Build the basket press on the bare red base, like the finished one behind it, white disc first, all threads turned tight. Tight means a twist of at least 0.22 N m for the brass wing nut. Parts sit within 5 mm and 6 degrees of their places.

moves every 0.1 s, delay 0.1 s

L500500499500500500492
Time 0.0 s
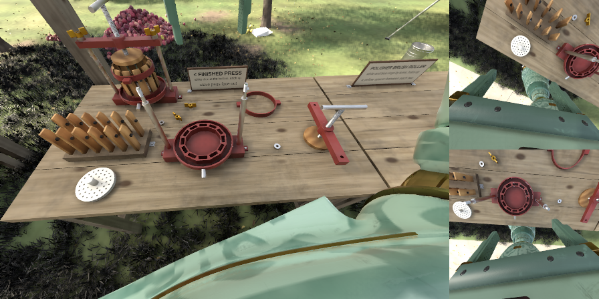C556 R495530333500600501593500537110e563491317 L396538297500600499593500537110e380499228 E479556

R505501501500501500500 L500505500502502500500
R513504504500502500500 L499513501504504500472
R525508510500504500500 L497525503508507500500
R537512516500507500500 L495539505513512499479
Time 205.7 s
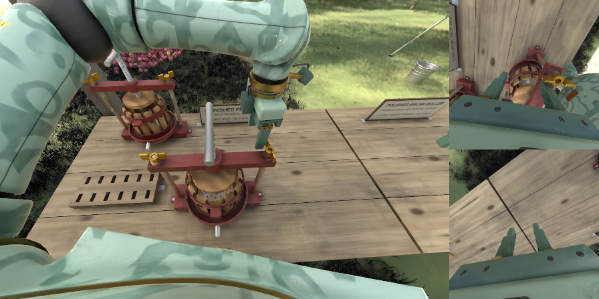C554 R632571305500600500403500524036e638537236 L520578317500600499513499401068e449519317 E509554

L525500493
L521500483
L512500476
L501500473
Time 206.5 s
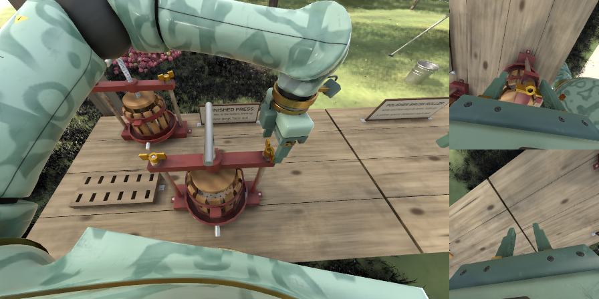C554 R632571305500600500403500523036e638537236 L528578307501600500514500401068e456516315 E509554

L477499514
L485500522
L497500525
L507500525
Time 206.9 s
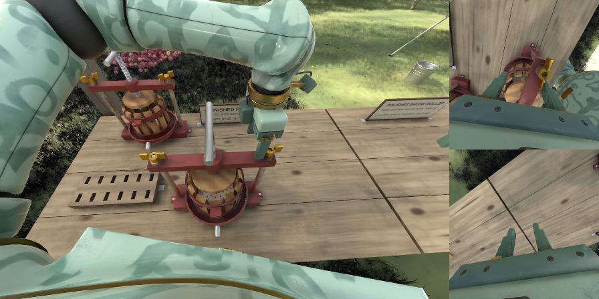C554 R632571305500600500403500524036e638537236 L519578310501600500513500401068e446517317 E509554

L517500519
L524500511
L526499499
L524499489
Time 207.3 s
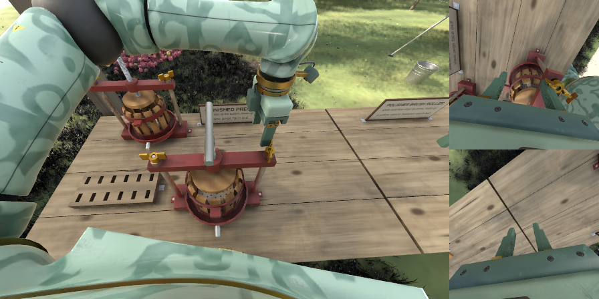C554 R632571305500600500403500524036e638537236 L525578320500600499513499401068e453519316 E509554

L516500480
L507500474
L495500473
L486500477
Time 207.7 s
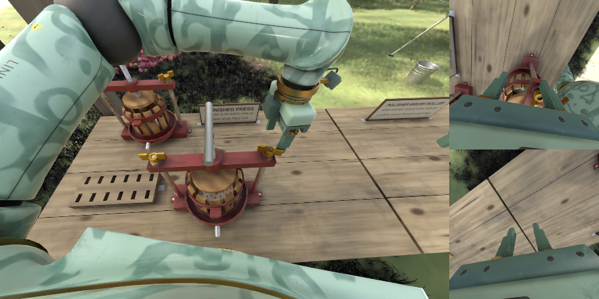C554 R632571305500600500403500524036e638537236 L532578312500600500513500401067e460518315 E509554

L478500486
L473500496
L474500508
L479500517
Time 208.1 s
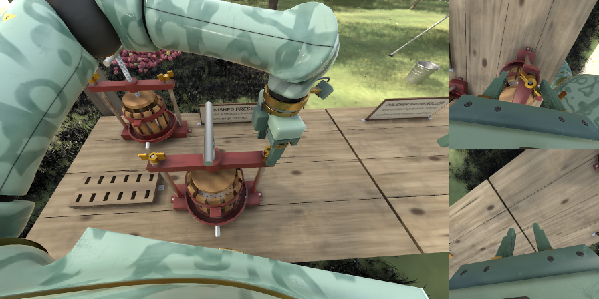C554 R632571305500600500403500524036e638537236 L525578306501600500513500401068e452516316 E509554

L490500524
L501500526
L512500523
L520500516
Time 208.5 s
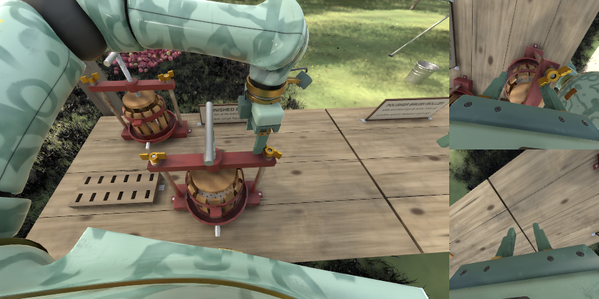C554 R632571305500600500403500524036e638537236 L519578316500600499513499401068e447518317 E509554

L525499506
L526499495
L521500485
L513500477
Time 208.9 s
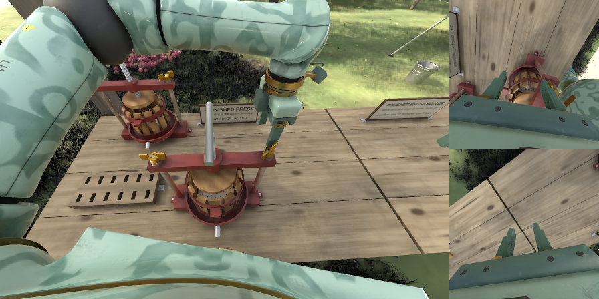C554 R632571305500600500403500524036e638537236 L528578319500600499513499401068e457519315 E509554

L502500474
L492500474
L481500480e484497503
L475500489e478501505
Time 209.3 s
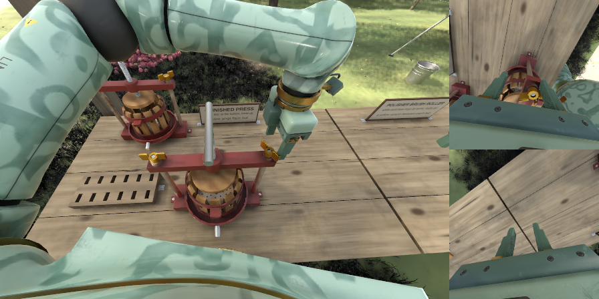C554 R632571305500600500403500524036e638537236 L531578309500600500513500401068e459517314 E509554

L473500502
L476500512
L485500520
L494499525
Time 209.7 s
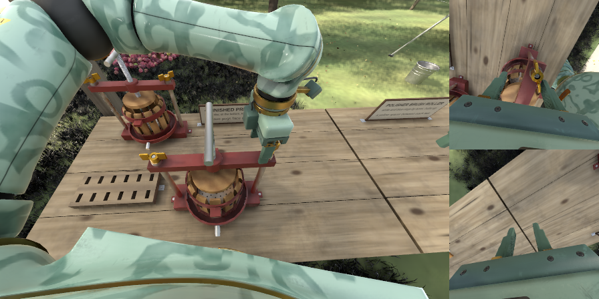C554 R632571305500600500403500523036e638537236 L520579309501600500514500401068e448518317 E509554

L505499525
L515500522
L523500512
L527500502
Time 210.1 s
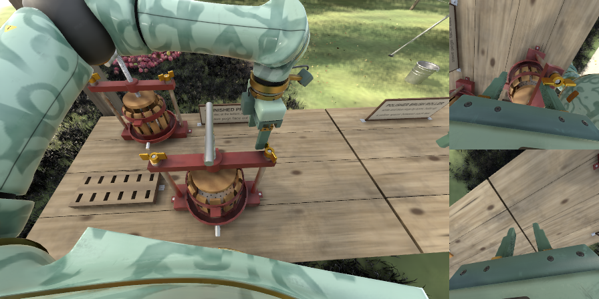C554 R632571305500600500403500524036e638537236 L522579319500600499513499401068e450520317 E509554

L525500490
L518500480
L507499475
L497499475
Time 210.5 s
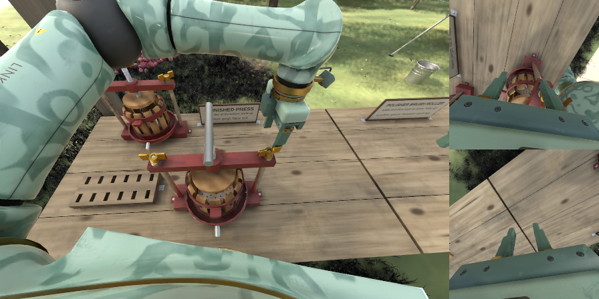C554 R632571305500600500403500524036e638537236 L532579316500600500513500401068e459519315 E509554

L492500481
L491500488
L495500488
L499500486
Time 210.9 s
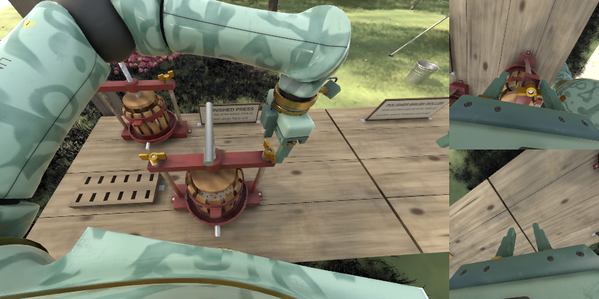C554 R632571305500600500403500523036e638537236 L530579308500600500513500401068e458517315 E509554

L497499489
L493499495
L493500499
L494500500
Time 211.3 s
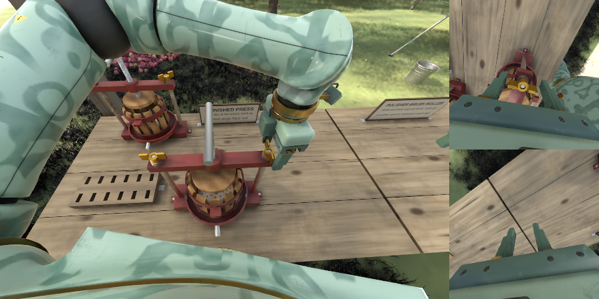C554 R632571305500600500403500523036e638537236 L528579303500600500513500401068e457516315 E509554

hold
hold
hold
hold
L499500499500501500480
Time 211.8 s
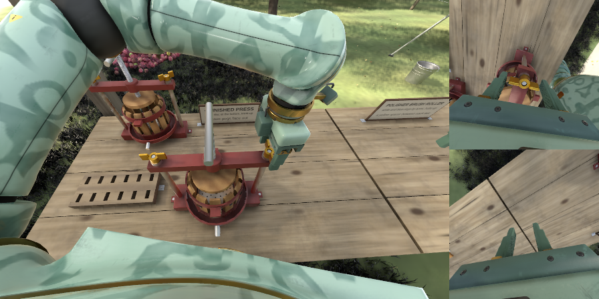C554 R632571305500600500403500524036e638537236 L527579303500600500513500401068e455516315 E509554

hold
hold
hold
L500499500500509500500
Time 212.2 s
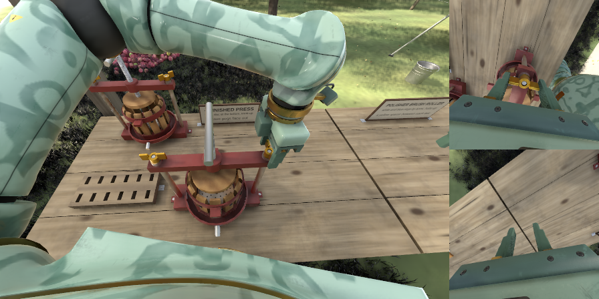C554 R632571305500600500403500524036e638537236 L526579303500600500513500401057e455516315 E509554

L500499499500526500500
L500500499500537500500
L500500499500540500500
L500500499500541500500e501521504
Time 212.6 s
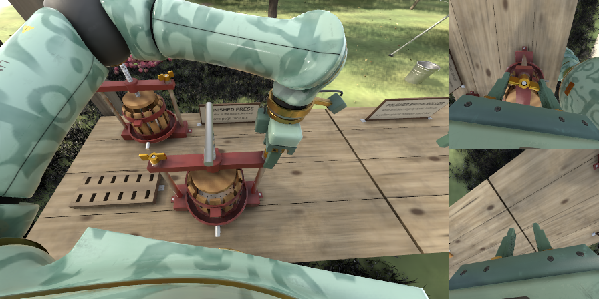C554 R632571305500600500403500523036e638537236 L526579303500600500479500402057e455520316 E509554

L500500499500541500500
L500500499500541500500
L500500498500541500500e502521502
L500500498500536500500
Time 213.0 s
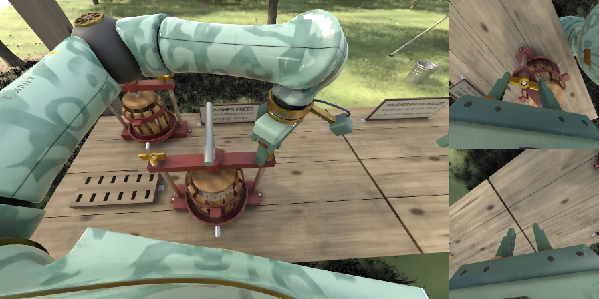C554 R632571305500600500403500523036e638537236 L527579303501600500425501433057e456529318 E509554

L500500498500529500500
L500500498500525501500
L500500498500523501500
L499500498500517500500
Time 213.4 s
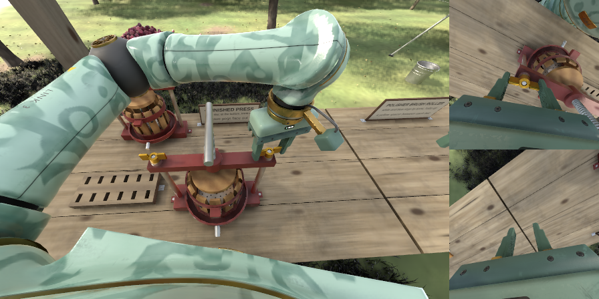C554 R632571305500600500403500524036e638537236 L527579304501600500403501475057e457535318 E509554

hold
L499500498500503501500
hold
hold
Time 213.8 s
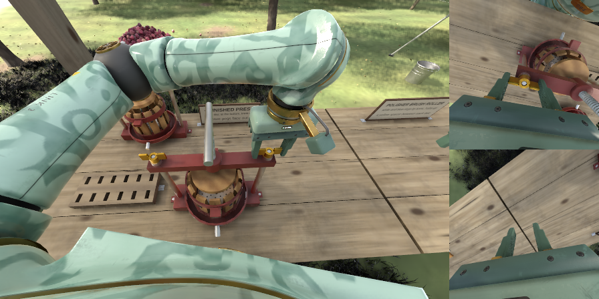C554 R632571305500600500403500524036e638537236 L527579304501600500401501489057e457536318 E509554

L499500498499501500511
hold
hold
hold
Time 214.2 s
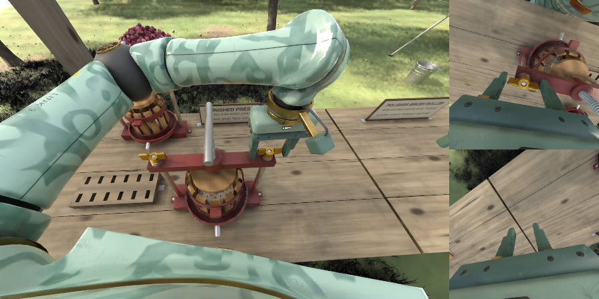C554 R632571305500600500403500523036e638537236 L527579303501600500400501490068e457537318 E509554

L500495500
L500486500
L499473501e500481499
L496459505e497471498
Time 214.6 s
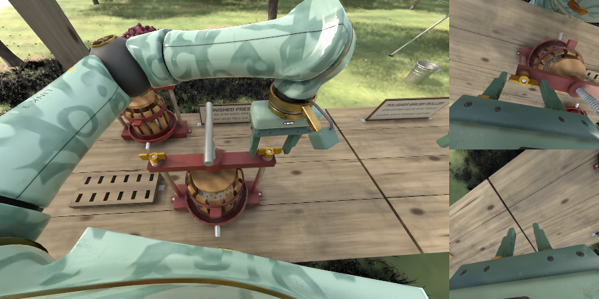C554 R632571305500600500403500524036e638537236 L526575303501600500400501491068e457534318 E509554

L489456515
L481463527
L474473536
L470484541
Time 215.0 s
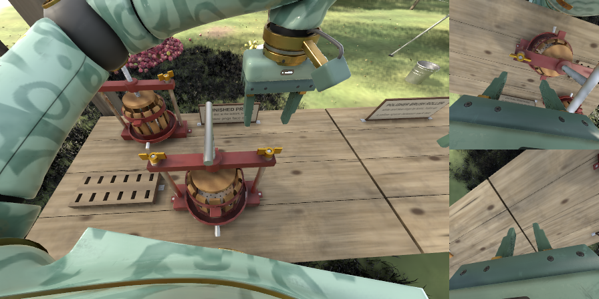C554 R632571305500600500403500523036e638537236 L520557312501600500400501491068e452522317 E509554

L466491541
L462496536
L456499529e462501499
L451502521
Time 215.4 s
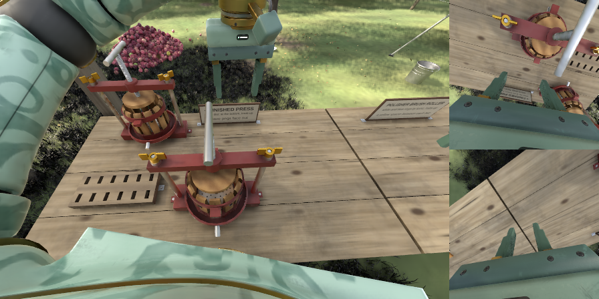C554 R632571305500600500403500524036e638537236 L504554329501600499400501491068e438521318 E509554

L448504513e452500492
L447505506e451499488
L447506501e453505486
L446508499
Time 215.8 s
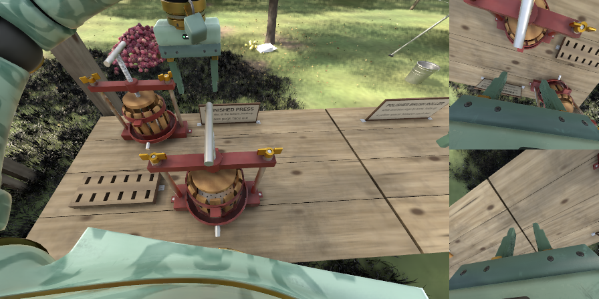C554 R632571305500600500403500523036e638537236 L481557334501600500400501490068e418522314 E509554

L446509499
L447508500
L447508501e460506474
L447509502
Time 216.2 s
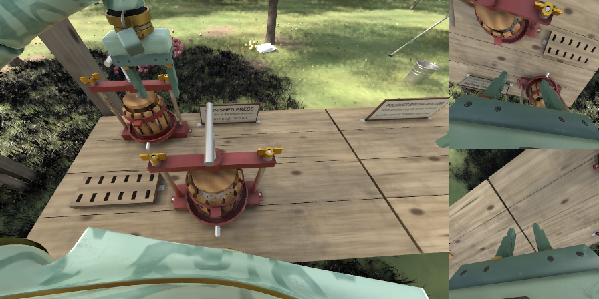C554 R632571305500600500403500523036e638537236 L460560334501600500400501490068e398527306 E509554

L448508503
L447509505
L447510506
L448511506
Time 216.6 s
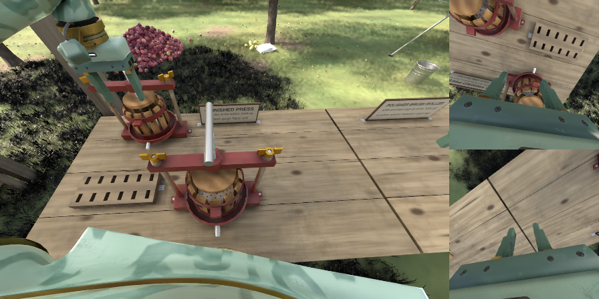C554 R632571305500600500403500524036e638537236 L433565336500600500400500490068e383531293 E509554

L450515506
L453521506
L464522505
L479521503
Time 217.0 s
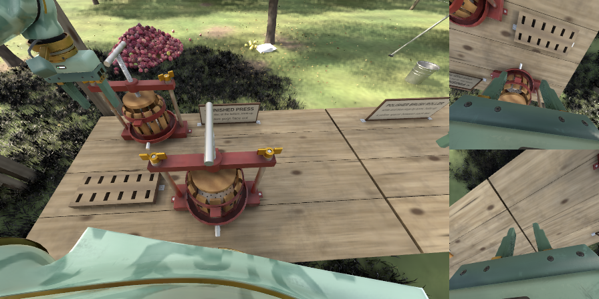C554 R632571305500600500403500524036e638537236 L412572339500600499400500490068e374537282 E509554

L492515501
L499506500
hold
hold
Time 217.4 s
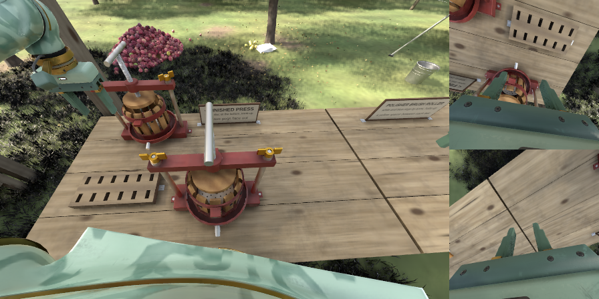C554 R632571305500600500403500524036e638537236 L408578339500600499400500491068e372539279 E509554

hold
hold
hold
hold
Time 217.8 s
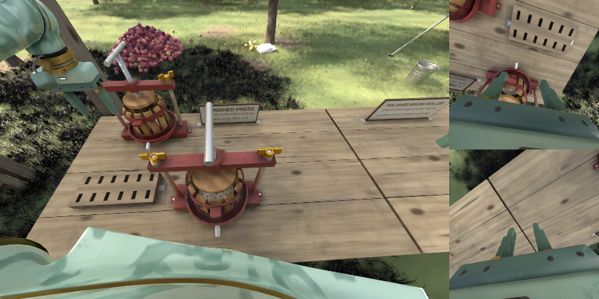C554 R632571305500600500403500524036e638537236 L408578339500600500400500490068e372539279 E509554

hold
hold
hold
hold
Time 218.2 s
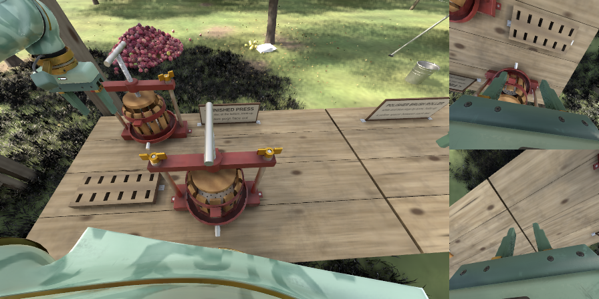C554 R632571305500600500403500523036e638537236 L408578339500600500400500490068e372539279 E509554

done
